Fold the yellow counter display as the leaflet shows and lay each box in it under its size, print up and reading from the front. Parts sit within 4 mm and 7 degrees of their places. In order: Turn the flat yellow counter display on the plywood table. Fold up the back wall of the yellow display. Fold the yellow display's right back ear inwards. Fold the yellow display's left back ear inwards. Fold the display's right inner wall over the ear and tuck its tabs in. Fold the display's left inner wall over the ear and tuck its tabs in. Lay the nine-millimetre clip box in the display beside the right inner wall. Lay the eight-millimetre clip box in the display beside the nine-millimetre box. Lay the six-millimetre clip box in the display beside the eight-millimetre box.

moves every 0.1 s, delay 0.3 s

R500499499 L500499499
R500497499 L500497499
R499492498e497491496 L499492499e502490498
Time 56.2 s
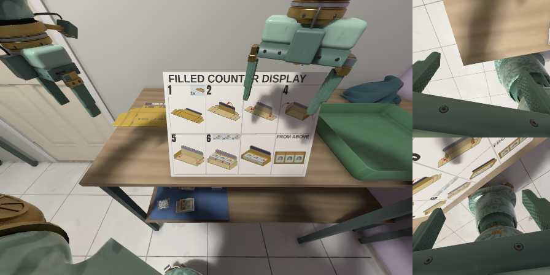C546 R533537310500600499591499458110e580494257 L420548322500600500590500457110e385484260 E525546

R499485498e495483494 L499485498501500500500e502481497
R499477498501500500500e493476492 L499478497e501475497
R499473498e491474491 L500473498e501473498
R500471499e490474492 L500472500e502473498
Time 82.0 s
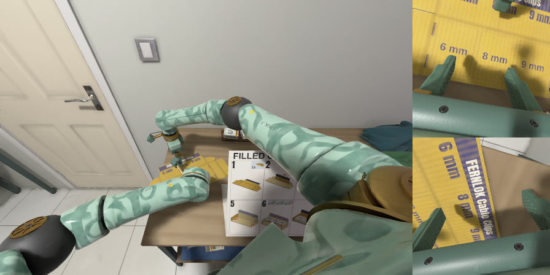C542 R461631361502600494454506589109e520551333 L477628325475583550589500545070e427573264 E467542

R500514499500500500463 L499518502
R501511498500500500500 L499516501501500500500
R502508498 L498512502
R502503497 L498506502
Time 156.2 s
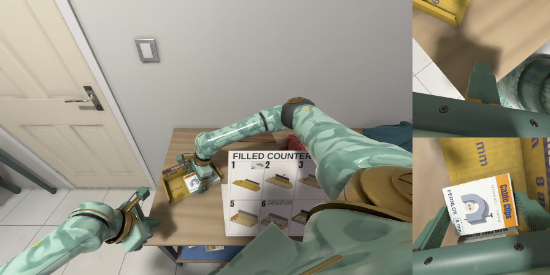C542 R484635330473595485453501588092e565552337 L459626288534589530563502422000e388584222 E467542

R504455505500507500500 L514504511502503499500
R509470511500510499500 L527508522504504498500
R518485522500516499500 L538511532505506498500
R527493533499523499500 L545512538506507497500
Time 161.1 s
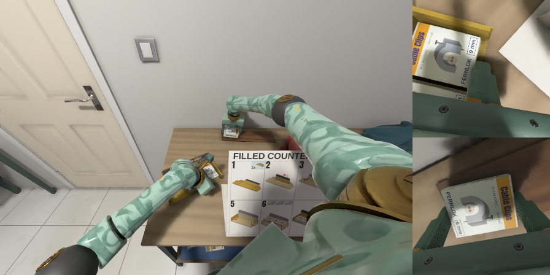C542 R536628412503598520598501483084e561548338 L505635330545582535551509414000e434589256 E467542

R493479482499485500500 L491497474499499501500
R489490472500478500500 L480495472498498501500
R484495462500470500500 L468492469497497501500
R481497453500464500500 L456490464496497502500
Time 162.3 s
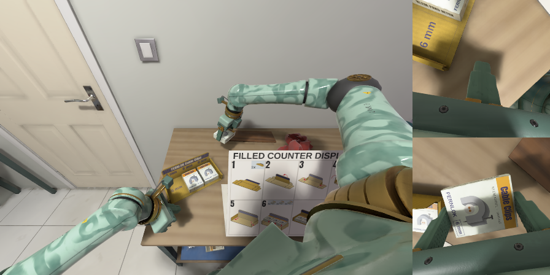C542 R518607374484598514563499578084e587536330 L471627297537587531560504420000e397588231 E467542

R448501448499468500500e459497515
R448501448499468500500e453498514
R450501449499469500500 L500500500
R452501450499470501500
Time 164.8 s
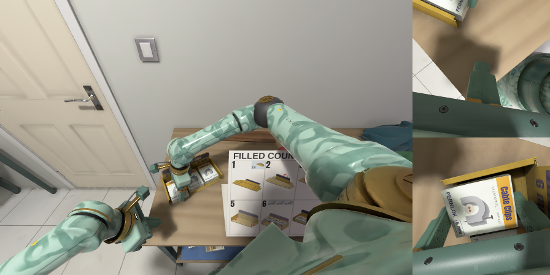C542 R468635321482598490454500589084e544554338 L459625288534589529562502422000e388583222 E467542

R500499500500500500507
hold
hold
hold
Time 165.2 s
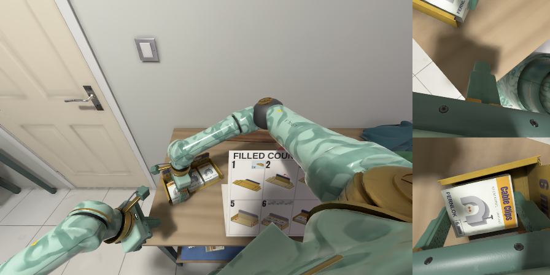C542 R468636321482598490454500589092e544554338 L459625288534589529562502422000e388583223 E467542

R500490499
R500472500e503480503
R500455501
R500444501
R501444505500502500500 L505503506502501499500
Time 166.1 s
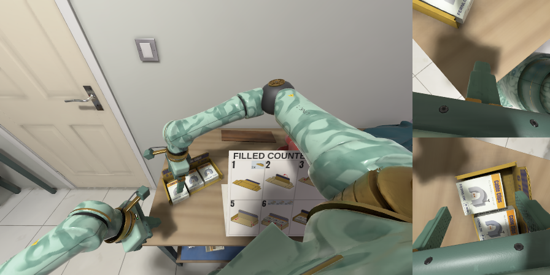C542 R468614322481598491455500589091e547540340 L460625289535589530562502421000e389584223 E467542

R505463552500524500500 L526515531505505497500
R505466549500523500500 L518509523503502499500
R503472540500519500500 L506503517
R502481526500512500500 L497500512
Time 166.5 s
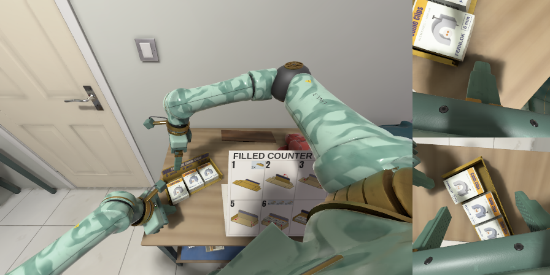C542 R469597336480598495476500597091e552531339 L470633302543584533552507415000e398591230 E467542

L494499510
R500498502 L495499508
L497499507
L498499504
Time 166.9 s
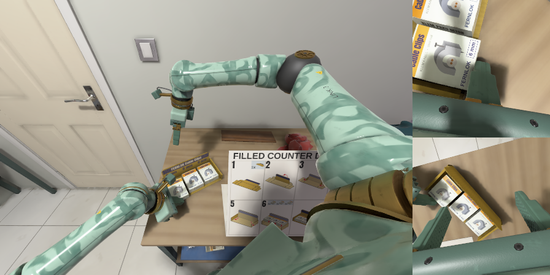C542 R471585353479598500502501600091e553526338 L474635310545583534550509414000e403592235 E467542

R500499499500501500500
L502499493
L505497480e497505488
L502493471498499501500e492504484
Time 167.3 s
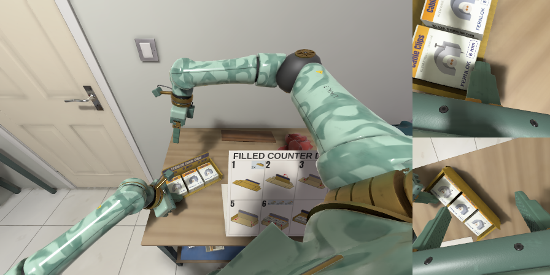C542 R471585353479598500503501600091e553525338 L473635313545583535550509414000e404591236 E467542

L494488469496497502500e486497485
L486483469495495503500e480490488
L481480467494494504500
L483483473494495504500
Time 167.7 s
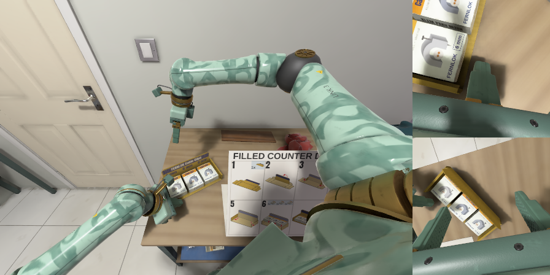C542 R471585353479598500504501600091e553525338 L473633305543583534551508415000e400592231 E467542

L491490486
R501500500 L498497496
hold
hold
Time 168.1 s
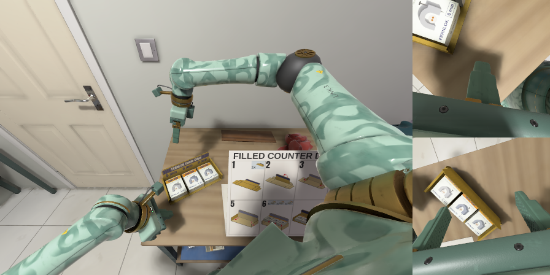C542 R471585353479598500504501600091e553525338 L467626293537588531557505418000e393587227 E467542

hold
L495484489498498503540
L490470478495496506540
L487465474494496507540
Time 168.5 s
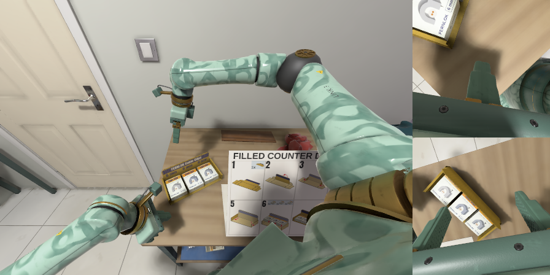C542 R471585353479598500504501600091e553525338 L466626293537588530557504418000e393587227 E467542

L489470476494496507539
L493481485
L498492494498499502500
hold
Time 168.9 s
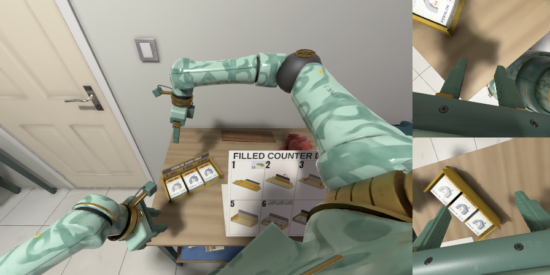C542 R471585353479598500504501600091e553525338 L463617286530591528560504420040e388579229 E467542

hold
L500500500
hold
hold
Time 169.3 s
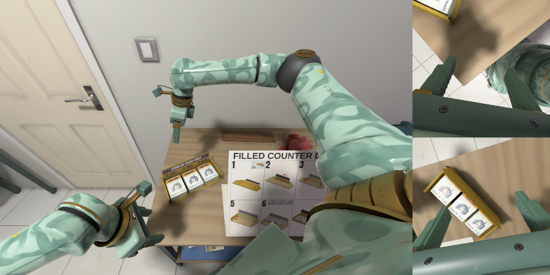C542 R471585353479598500504501600091e553525338 L461612283525593525562504422070e386574231 E467542

hold
hold
hold
hold
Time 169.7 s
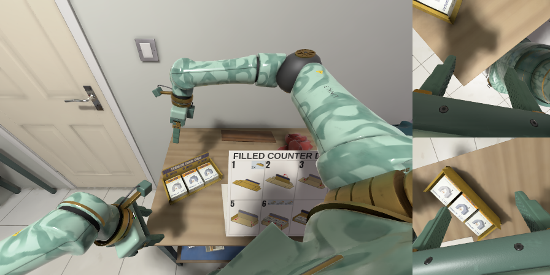C542 R471585353479598500504501600091e553525338 L461612283525593525562504422070e386574231 E467542

hold
hold
hold
hold
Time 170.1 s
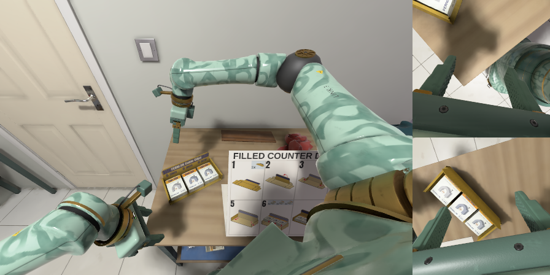C542 R471585353479598500504501600091e553525338 L461612283525593525562504422070e386574231 E467542

done
